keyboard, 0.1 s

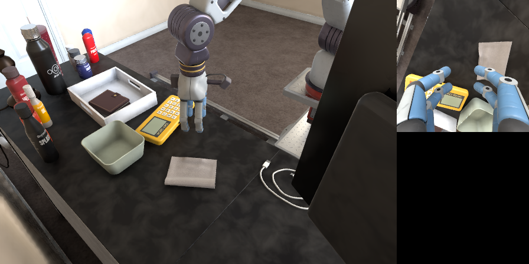R -24 483 559, -1 100 -1, -12 -1 -99, 44, tips 18 -30 146, 18 30 147, -18 30 147, -18 -30 147. Camera 590, -2 69 73, 100 3 0

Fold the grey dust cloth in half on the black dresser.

> r8 w1 z5 thumb 0 -4 0 index 0 4 0 middle 0 3 0 ring 0 -3 0
